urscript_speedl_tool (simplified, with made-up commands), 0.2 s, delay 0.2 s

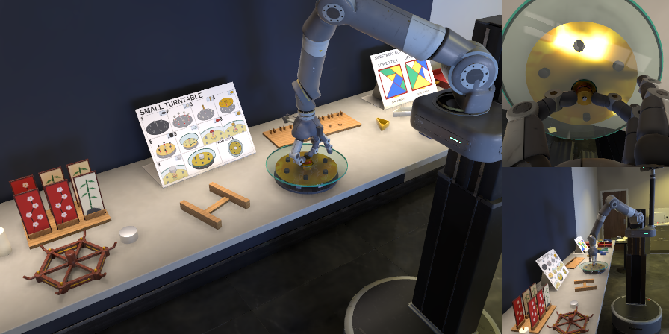R 172 894 1489, 3 100 4, 70 -5 71, 22, tips 0 -25 158, 30 98 175, 0 20 159, -30 101 174. Base. Camera 972, -2 53 85, 100 4 0

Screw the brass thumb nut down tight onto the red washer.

speedl(in_tool([-0.004, 0.001, 0.000, 0.00, -0.11, 2.10]), a=5)
rq_move(244)
set_thumb([0.000, 0.000, 0.000])
set_index([0.000, 0.000, 0.000])
set_middle([0.000, 0.000, 0.000])
set_ring([0.000, -0.005, 0.002])
set_base([0.000, 0.000, 0.00])
